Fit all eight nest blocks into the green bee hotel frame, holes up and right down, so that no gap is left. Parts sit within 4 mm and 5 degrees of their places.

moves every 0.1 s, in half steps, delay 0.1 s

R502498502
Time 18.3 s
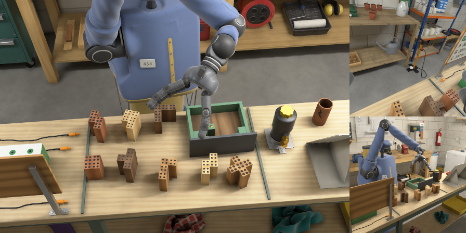C552 R495737437444541428418484555152t500408677i515590678m485590678e460650545

R502494502
R502486502e500490498
R499476504e503480496
R499468504e503470496
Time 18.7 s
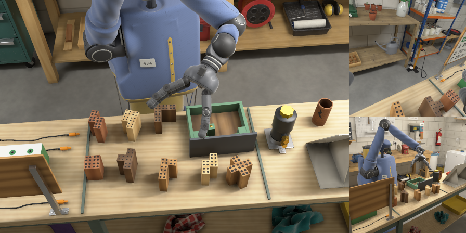C552 R495734437444541428418484555152t500408677i515590678m485590678e460647545

R502462502e501464496
R502452502e500460498
R502448502e498458500
R500448502e498458498
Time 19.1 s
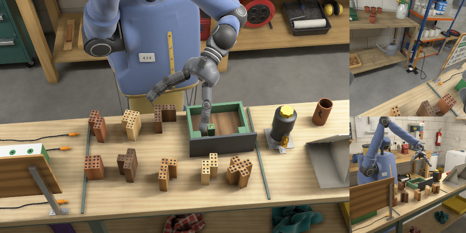C552 R495724437444541428418484554152t500408677i515590678m485590678e459638546

R500456502e501460496
R502458502e503462496
R501460504e504462497
R501460504e503462496
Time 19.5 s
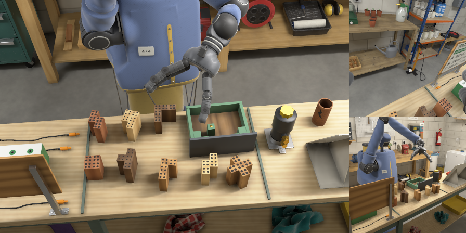C552 R495715437444541428418484555152t500408677i515590678m485590678e459629546

R502456502e503460496
R502456502e503460496
R502458502e503460496
R499458504e501460496
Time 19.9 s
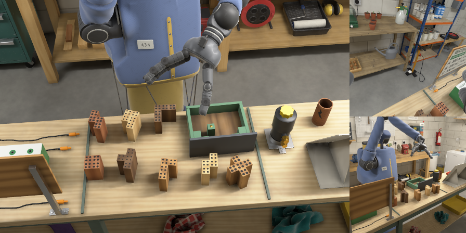C552 R496706437444541428418484554152t500408677i515590678m485590678e459620546

R499456504e501460496
R502458502e503460496
R502458502e503460494
R502456502e503460496
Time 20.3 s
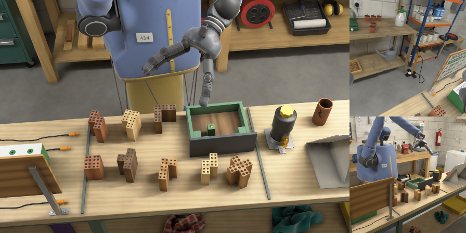C552 R495697437444541428418484555152t500408677i515590678m485590678e459611546

R502458502e503462496
R501456504e503462496
R501458504e501462496
R500460502e503462496
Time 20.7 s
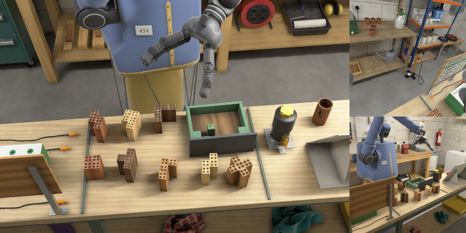C552 R495688437444541428418484555152t500408677i515590678m485590678e459602546

R500460502e503462496
R501460504e503462494
R501468504e505462493
R502480502e505474493
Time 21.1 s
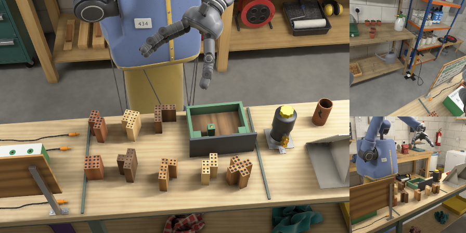C552 R495680437444541428418484555152t500408677i515590678m485590678e460593545

R502490502
hold
hold
hold
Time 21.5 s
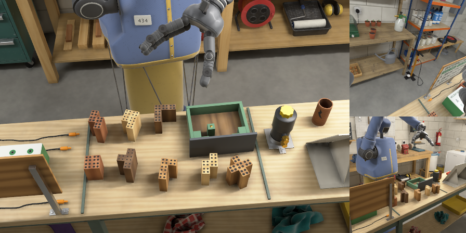C552 R495679437444541428418484554152t500408677i515590678m485590678e460592545

hold
hold
B500493493
B499480478
B499466463
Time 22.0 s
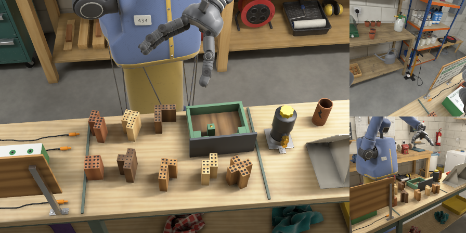C552 R492679437443541429419484556152t500408677i515590678m485590678e455592545

B498458453
B498456451
B498461457
B499472469
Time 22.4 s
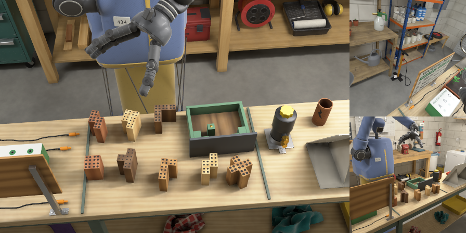C552 R448679432434541437427484567152t500408677i515590678m485590678e428592545

hold
hold
hold
hold
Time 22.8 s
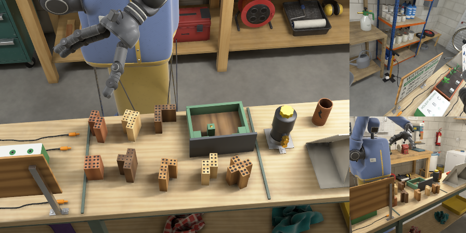C552 R440679433431541440430484569152t500408677i515590678m485590678e426593546

hold
hold
hold
hold
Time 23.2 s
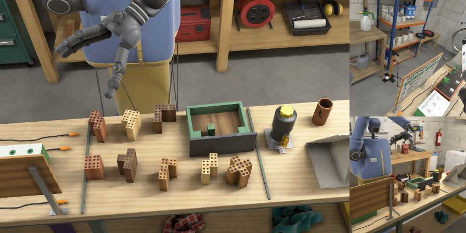C552 R438679432432541440430484569152t500408677i515590678m485590678e424592546

hold
hold
R492516492504494502500t500504500i500496500m500496500
R481538479508488502500t500512500i500488500m500488500
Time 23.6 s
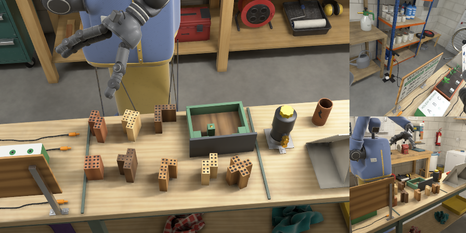C552 R439680432432541439429484569152t500408677i515590678m485590678e423592544

R472562468514482501500
R468580460518478501500t500510499i500490499m500490499e442504441
R466590460518474501500t500508499i500490499m500490499e434508440
R466594468518472499500t500507500i500489500m500489500e426510436
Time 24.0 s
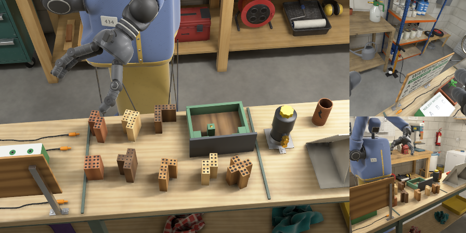C552 R433692425439546436422476558135t500420677i515578678m485578678e415593536

R471598476518470497500t500506500i500488500m500488500e416512435
R473600484516470493500t500506500i500487500m500487500e412516435
R476604493516470491500t500507500i500488500m500488500e402522436
R478604501517470489500t500508500i500488500m500488500e396526438
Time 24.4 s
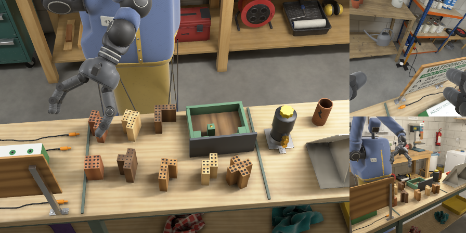C552 R426718418456557431410472533109t500430677i515562678m485562678e394596519

R481604513515472485500t500508500i500488500m500488500e394530440
R485602523513474483500t500509500i500495500m500495500e394536442
R488602533511476483500t500509500i500495500m500495500e398542442
R490600539511478481500t500510500i500497500m500497500e404548441
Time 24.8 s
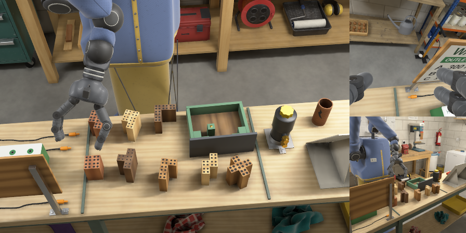C552 R422742421477568431403479511088t500440677i515550678m485550678e373604507

R494600542509482481500t500510500e416552439
R495600544507486482500t500501500i500497500m500497500e428560436
R497598544505490484500t500507499i500491499m500491499e440566433
R496592542505492484500t500502500i500499500m500499500e446572433
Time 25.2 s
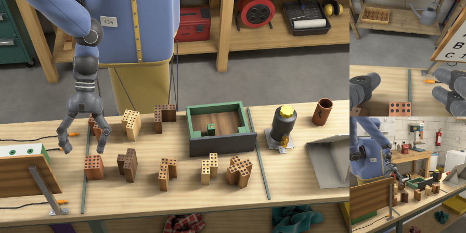C552 R420765430495574433400492498077t500448677i515547678m485547678e360616493

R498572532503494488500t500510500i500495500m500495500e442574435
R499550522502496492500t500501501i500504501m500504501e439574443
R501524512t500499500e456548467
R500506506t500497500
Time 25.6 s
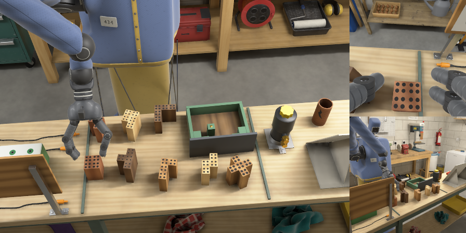C552 R420780435504575434400500494068t500454677i515544678m485544678e351628483

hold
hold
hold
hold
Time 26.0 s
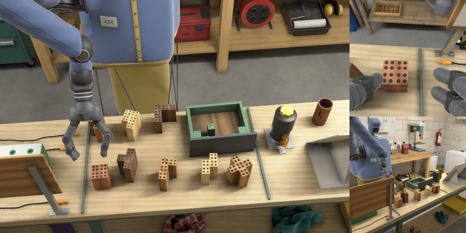C552 R420780436504575434400500494072t500452677i515547678m485547678e351628482

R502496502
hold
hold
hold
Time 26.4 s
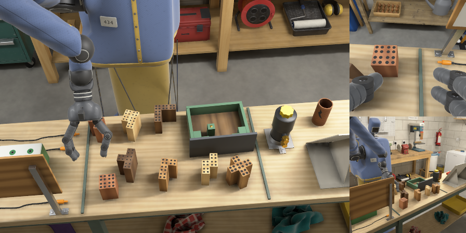C552 R420780436504575434400500494072t500452677i515547678m485547678e351628482

R508498498502518500500e519516479
R516498491504534500500e548530459
R521498485506546500500e572526456
R521498483506552500500e592510469
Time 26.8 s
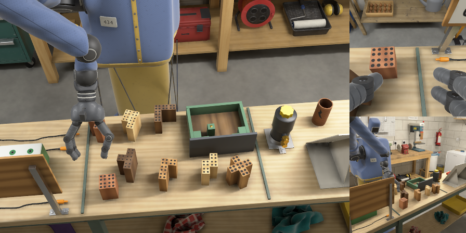C552 R421780434493577436401501511072t500452677i515547678m485547678e360632476

R519498485506554500500e599502480
R519498485504554500500e593500489
R519496483504554500500e590496497
R517498481506554498500e576504494
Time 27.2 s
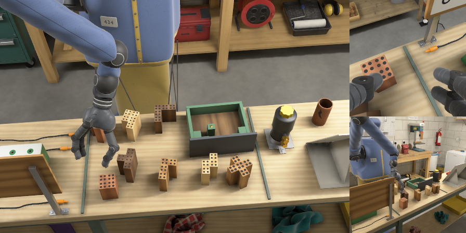C552 R425780430470580447414500550072t500452677i515547678m485547678e381631474

R517496481504552498500
R517498481504552498500
R517498481504552496500e543524485
R515498481504552496500e556508499
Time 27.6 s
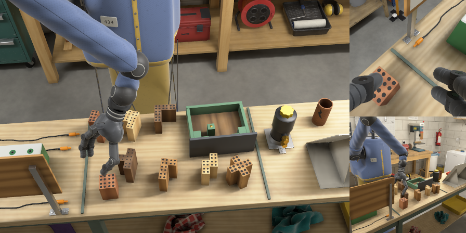C552 R428780426454582466441500581072t500452677i515547678m485547678e392635471

R515496481502554496500e550512495
R517496481502552496500e527528480
R511500483502546496500e521528481
R509500485500536496500e521518489
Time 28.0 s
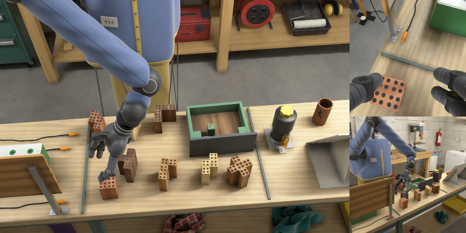C552 R431780422448584488477500597072t500452677i515547678m485547678e400638470

R508498494500520498500e514512493
R504496500
hold
hold
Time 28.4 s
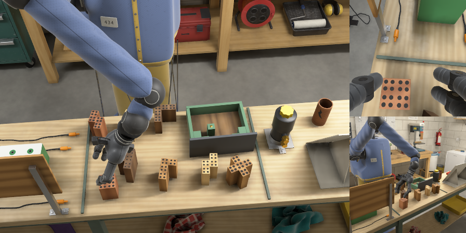C552 R432780421448585495490500600072t500452677i515547678m485547678e402639469

R504498500500482500500
R506500500500464500500
R506500502498452500500
R504500502498448500500
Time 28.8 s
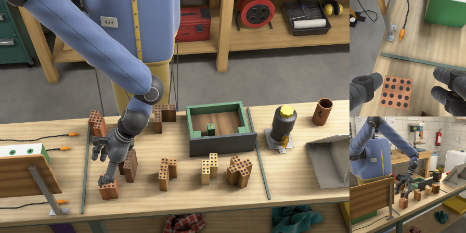C552 R432780420449585486473500596072t500452677i515547678m485547678e401636471

R504500500498446500500e479476517
R506500498500444500500
R506500498500446500500e435504492
R504500498498446498500
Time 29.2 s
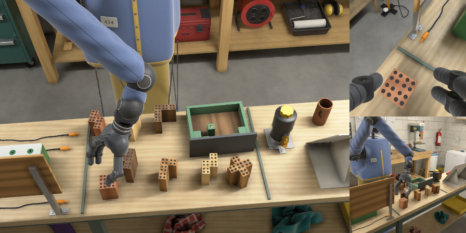C552 R433781419459585466435499576072t500452677i515547678m485547678e393632474

R502502498500446498500e409518483
R502500498500444500500e392532476
R502502498498444500500e376552469
R502502498498446500500
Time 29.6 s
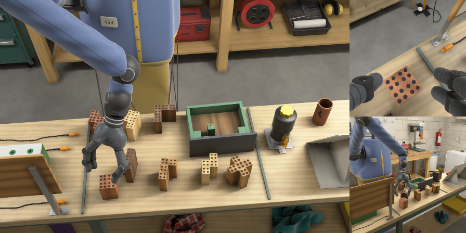C552 R434782418477585453410500543072t500452677i515547678m485547678e371638470

R502500496498446500500
R504498496498446498500
R504500498500452498500
R502500498500462498500
